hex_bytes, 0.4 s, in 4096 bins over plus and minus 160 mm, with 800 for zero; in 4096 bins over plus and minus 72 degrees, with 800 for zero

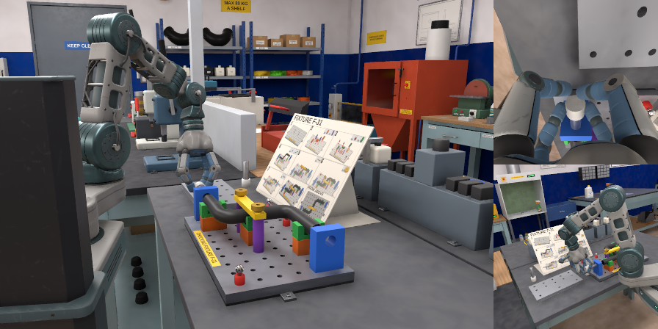R -141 313 1128, 8 96 -26, 88 -20 -43, 32, tips 0 -21 152, 14 0 150, 0 30 156, -32 0 156. Base. Camera 401, 0 22 98, 100 1 0

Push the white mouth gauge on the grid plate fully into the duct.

7AE85B81A800800800E4C800800800800800800800800800800800800800800800
